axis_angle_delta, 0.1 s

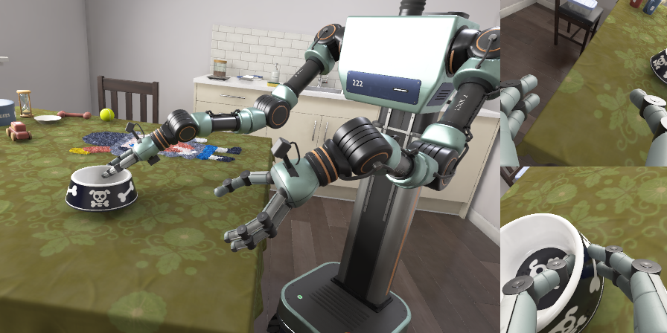R 791 -352 67, 78 -27 -57, -44 -88 -18, 14, tips 0 -14 144, 12 12 146, -12 21 146. L 755 136 170, 73 -43 -52, -40 -90 19, 102, tips 0 61 146, 12 -58 147, -12 -58 147. Camera 1040 491 417, -63 -70 -34, -77 64 10

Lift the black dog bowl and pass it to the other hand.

right position: -0.2 3.2 3.2; rotation: 0.07 -0.06 1.00 6.1; gripper: 0.0; thumb: 0.0 2.0 -1.0; index: 0.0 -1.5 -0.7; middle: 0.0 -1.7 -0.6
left position: 0.0 0.0 0.0; gripper: 8.8; thumb: 0.0 -0.6 0.0; index: 0.0 1.1 0.0; middle: 0.0 1.1 0.0
